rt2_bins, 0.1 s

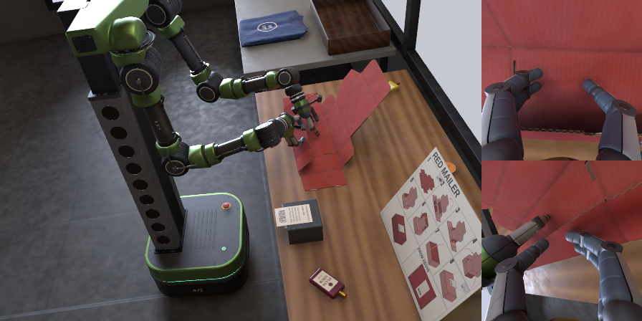R 552 -61 62, 44 41 -80, -26 -79 -55, 32, tips 0 -29 146, 12 14 143, -12 27 146. L 616 36 22, 39 7 -92, 5 -100 -5, 64, tips 0 42 146, 12 -37 146, -12 -40 147. Base. Camera 518 -1466 1235, -11 74 -67, 99 2 -15

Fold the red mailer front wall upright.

0 128 128 128 128 128 128 165 128 128 128 128 130 128 128 128 128 128 128 128 128 128 128 133 128 128 128 128 128 128 128 129 128 128 128 128
